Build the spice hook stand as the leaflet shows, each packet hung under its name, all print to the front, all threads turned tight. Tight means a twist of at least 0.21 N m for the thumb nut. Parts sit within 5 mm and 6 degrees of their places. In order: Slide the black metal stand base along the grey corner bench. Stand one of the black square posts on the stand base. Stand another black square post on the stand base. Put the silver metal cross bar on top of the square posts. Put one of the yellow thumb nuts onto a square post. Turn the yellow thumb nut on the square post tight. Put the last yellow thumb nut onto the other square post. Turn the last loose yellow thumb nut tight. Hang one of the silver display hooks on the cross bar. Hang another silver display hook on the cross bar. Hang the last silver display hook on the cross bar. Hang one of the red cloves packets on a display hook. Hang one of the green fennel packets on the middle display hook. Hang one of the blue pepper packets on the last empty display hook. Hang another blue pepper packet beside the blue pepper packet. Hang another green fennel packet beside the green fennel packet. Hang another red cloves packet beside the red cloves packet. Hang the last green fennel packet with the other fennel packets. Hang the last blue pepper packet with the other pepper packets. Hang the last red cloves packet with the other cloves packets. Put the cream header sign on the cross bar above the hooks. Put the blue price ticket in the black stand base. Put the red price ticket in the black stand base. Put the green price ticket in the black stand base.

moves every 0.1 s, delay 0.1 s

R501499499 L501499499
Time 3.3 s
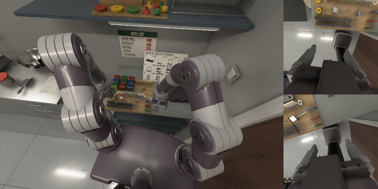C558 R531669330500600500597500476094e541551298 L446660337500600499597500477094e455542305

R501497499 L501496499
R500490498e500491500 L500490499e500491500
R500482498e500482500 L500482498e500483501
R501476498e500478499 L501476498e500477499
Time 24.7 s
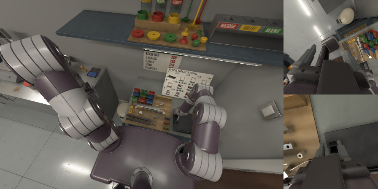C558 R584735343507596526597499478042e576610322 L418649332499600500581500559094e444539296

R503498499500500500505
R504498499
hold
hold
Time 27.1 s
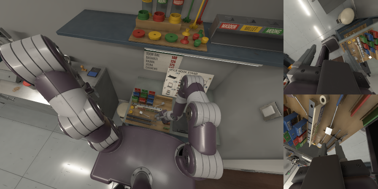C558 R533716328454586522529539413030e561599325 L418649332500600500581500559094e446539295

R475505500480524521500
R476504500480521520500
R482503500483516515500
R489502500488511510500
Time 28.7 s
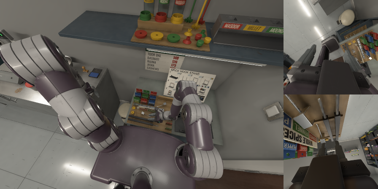C558 R517719329430569517476499403030e559611328 L417648332499600500581501559094e444539296

B502548498
B502541498
B502529499
B501514500
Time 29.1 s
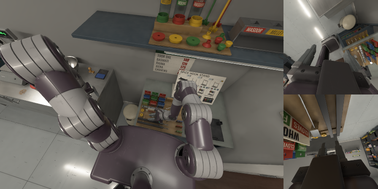C558 R521719329431570517476499403030e565611326 L420650331501600500581500559094e451539294

hold
hold
hold
hold
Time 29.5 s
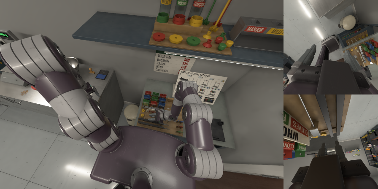C558 R519719329430569517476499403030e559611328 L419648332499600500581500559094e445538295

hold
hold
hold
hold
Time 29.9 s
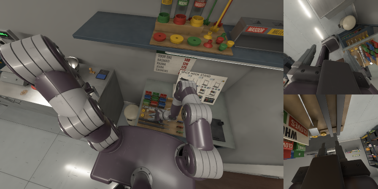C558 R519719329431570517476499403030e561611327 L419649332500600500581500559094e447539295

R500501499499500497500
R497504499498500493500
R493508500498499490500
R492513500498499488500
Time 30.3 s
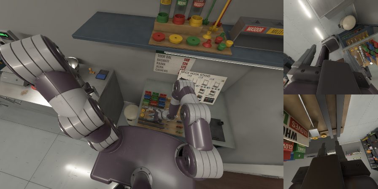C558 R517721329435575515476499403030e556610328 L418649332500600500581500559094e445539296

R495517500499500491500
R499518499500501495500
R501511499
hold
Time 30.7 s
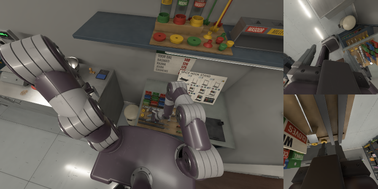C558 R516728329444582514476500403030e548612327 L419649332500600500581500559094e446539295

R501500499500500500500
hold
hold
hold
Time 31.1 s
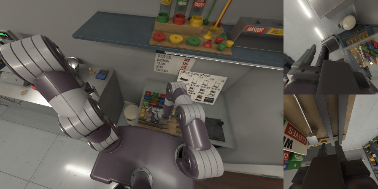C558 R516729329444582514476500403030e548613327 L418649332500600500581500559094e446539295

hold
hold
hold
R500500496500499500500
R499503495
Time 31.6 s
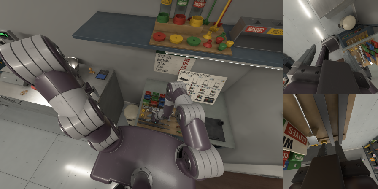C558 R516729329444582514476500403030e548613327 L418649332500600500581500559094e446539295

R499508496
R500512498
R501516498
R501517498
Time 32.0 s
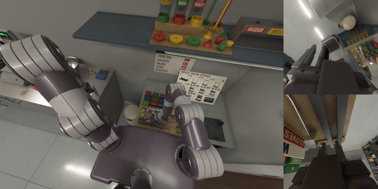C558 R515732328444582513477500403030e547616327 L418649332500600500581500559094e446539296

R501514499
R501509499500500500471
R501504499
hold
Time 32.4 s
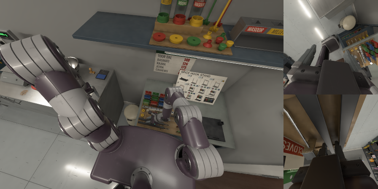C558 R515739328444582513477500403016e547623326 L418649332500600500581500559094e446539295

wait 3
L501499499
hold
R501499499
R501489499
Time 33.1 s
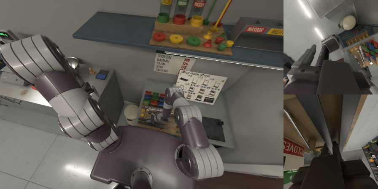C558 R515739328444582513477500403016e548623326 L418649332500600500581500559094e446539296

R502476499
R509461499503499499500
R520454499507498499500
R539464499513498497500
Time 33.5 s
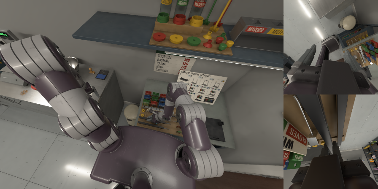C558 R518726328445582516478504403016e549613327 L418649332500600500581500559094e446539295

R557480499519497494500
R566489500521497491500
R568491501520498489500
R568491500519499486500
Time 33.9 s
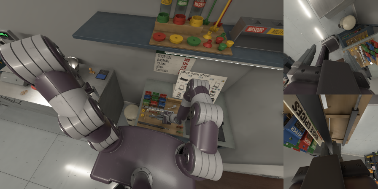C558 R542718329452580536484532407016e571605324 L418649332500600500581500559094e446539295

R568491499518499483500
R567491498516497481500
R568491498514496480500
R569491498513495478500
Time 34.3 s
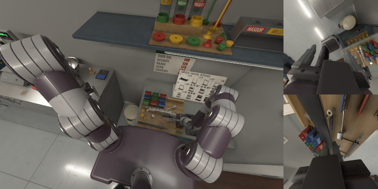C558 R571714328470578555498557418016e596602312 L418649332500600500581500559094e445539296

R569491498511493477500
R568491498509491476500
R569491497508490475500
R568491496506489475500
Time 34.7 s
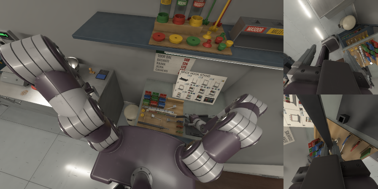C558 R601710328489575565529565430016e612598297 L418649332500600500581500559094e445539296

R568490496504488474500
R568489497503486473500
R568490497501485473500
R568490496500485473500
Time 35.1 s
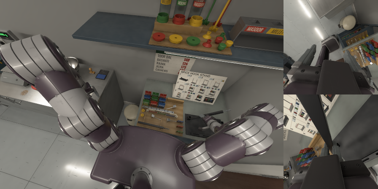C558 R630706327504573568565550443016e621596285 L418649332500600500581500559094e445539296

R566490495499484473500
R567490495498483472500
R566490496498483472500
R564492496497483473500
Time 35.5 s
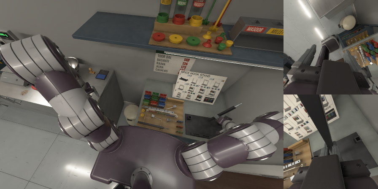C558 R659702325515570570591517463016e626597277 L418649332500600500581500559094e445539296

R559496496496484475500
R539506497497490483500
R518515497499496492500
R506511499500499496500
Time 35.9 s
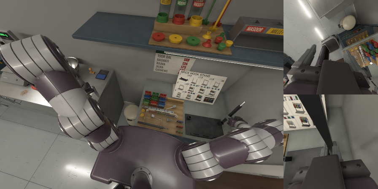C558 R680704324521568570598488481016e629606273 L418649332500600500581500559094e445539296

R501503499
hold
R498499499
hold
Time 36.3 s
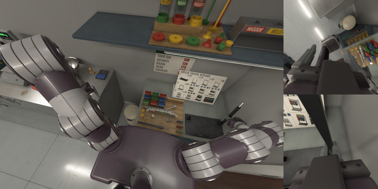C558 R681706324523568570597486482016e630610272 L418649332500600500581500559094e445539296

hold
R499499499
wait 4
R498498499
hold
R498498499
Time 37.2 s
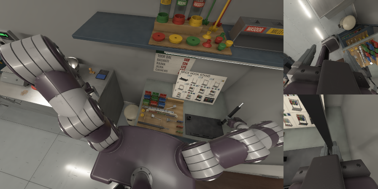C558 R681706324523568570597486482016e630610272 L418649332500600500581500559094e445539296

hold
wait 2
R499499499501499500500
R500501499502499499500
hold
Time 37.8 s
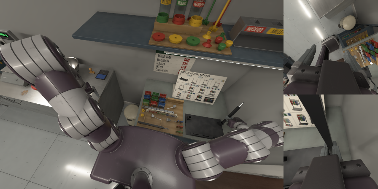C558 R680706324522567570597486482016e630610272 L418649332500600500581500559094e445539296

R499500499
R499500499
R499503500
R499504500
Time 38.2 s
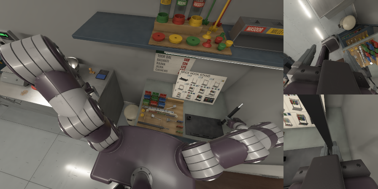C558 R681707324522566571597486483016e630612272 L418649332500600500581500559094e445539296

R498503501
R497500502
R495500503
R495500504
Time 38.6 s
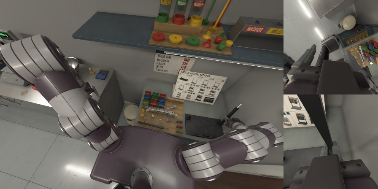C558 R680709325523567571597486482016e630613272 L418649332500600500581500559094e445539296

R497500503502499501500
R499501501505499503500
R499502499506500504500
R499502498505500503500
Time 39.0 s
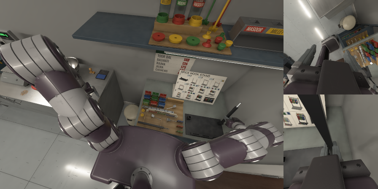C558 R680709325522566572598487483016e630615273 L418649332500600500581500559094e445539296

R499502497504500503500
R499502497504500503500
R499502497504500503500
R499502496504500503500
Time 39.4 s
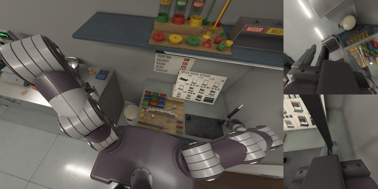C558 R681710324520562576598491482016e630619270 L418649332500600500581500559094e445539296

R500503496504500504500
R500504496503500503500
R500504497502500502500
R500504497501500502500
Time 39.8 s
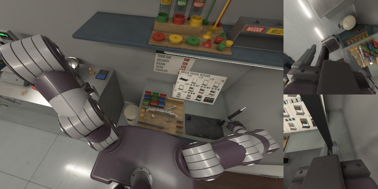C558 R682711323517558580598496481016e631624267 L418649332500600500581500559094e445539296

R500504496501500502500
R499505496501500501500
R499505497500500501500
R499505498
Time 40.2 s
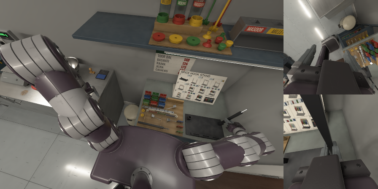C558 R683714322516555582598499481016e630628265 L418649332500600500581500559094e445539296

R498505498
R498506498
R499506498
R499506499
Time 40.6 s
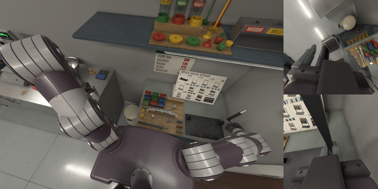C558 R683716322516555582598499481016e630632265 L418649332500600500581500559094e445539296

R499506499
R499506499
R499506499
R499506499
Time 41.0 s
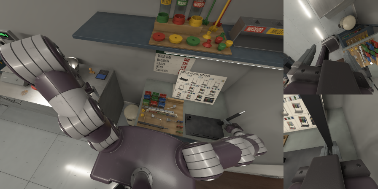C558 R683718322516555582598500481016e629635265 L418649332500600500581500559094e445539296

R498507499
R498505499
hold
hold
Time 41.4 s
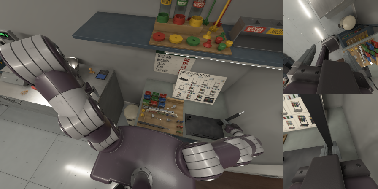C558 R683720322516555582598499481016e628638265 L418649332500600500581500559094e446539296

hold
R500500500500500500500
hold
hold
R500500500
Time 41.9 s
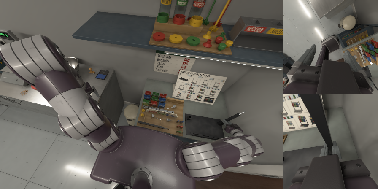C558 R683720322516555582598500481016e628637265 L418649332500600500581500559094e445539296

hold
R499499500500500500500
hold
hold
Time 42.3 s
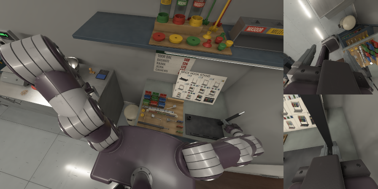C558 R683720322516555582598499481016e628637265 L418649332500600500581500559094e445539296

hold
R499498499
hold
hold
hold
